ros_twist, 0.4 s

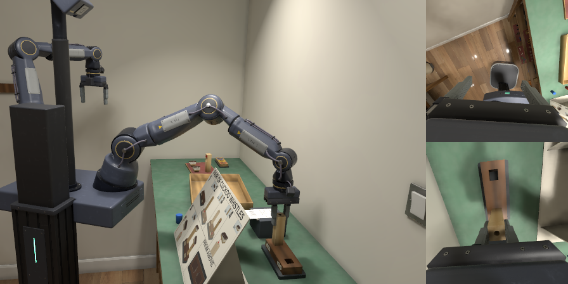R 37 -776 122, 0 -1 -100, -39 92 -1, 29. L 417 156 427, 0 0 -100, 0 -100 0, 110. Base. Camera -1098 -783 671, 95 21 -24, 23 -97 4

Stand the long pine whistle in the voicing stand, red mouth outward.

right_twist: {linear: {x: 0.000, y: 0.000, z: -0.003}, angular: {x: 0.00, y: 0.01, z: 0.00}}
right_gripper: {position: 0.056}
left_twist: {linear: {x: 0.000, y: -0.001, z: 0.000}, angular: {x: 0.00, y: 0.00, z: 0.00}}
left_gripper: {position: 0.110}
cmd_vel: {linear: {x: 0.000, y: 0.000}, angular: {z: 0.000}}
